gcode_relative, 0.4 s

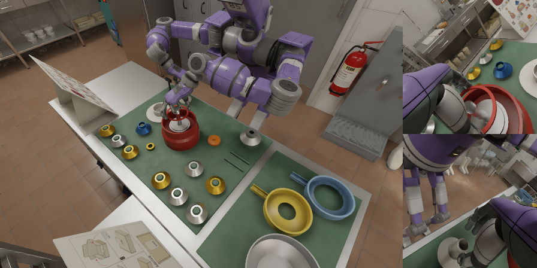R 330 -216 951, -1 1 -100, -42 91 2, 44, tips 15 17 124, 24 77 125, 6 76 125, -10 40 66. L 533 -41 1033, 1 0 -100, -91 42 -1, 87, tips 15 5 125, 24 -97 126, 6 -98 125, -10 -42 57. Base. Camera 892 434 1585, -46 -44 -77, -66 75 -4

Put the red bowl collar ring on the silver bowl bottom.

T1 G91 G1 X0.2 Y-0.5 Z-1.1
T2 G91 G1 X0.2 Y0.3 Z-12.8 A0.0 B0.0 C0.0 S72.4
